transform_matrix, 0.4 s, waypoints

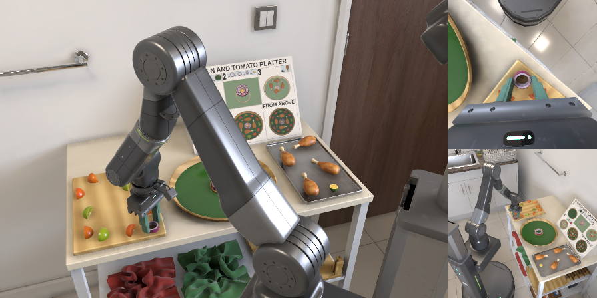R 499 -99 35, 0 0 -100, 0 100 0, 38. Base. Camera -109 560 866, 41 -72 -56, -87 -49 -1
matrix: -1.000 0.000 -0.004 0.499 0.000 1.000 0.000 -0.099 0.004 0.000 -1.000 0.035; gripper: 0.038
base: 0.000 0.000 0.000

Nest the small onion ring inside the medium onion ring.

matrix: -1.000 0.000 -0.002 0.496 0.000 1.000 0.001 -0.110 0.002 0.001 -1.000 0.070; gripper: 0.035
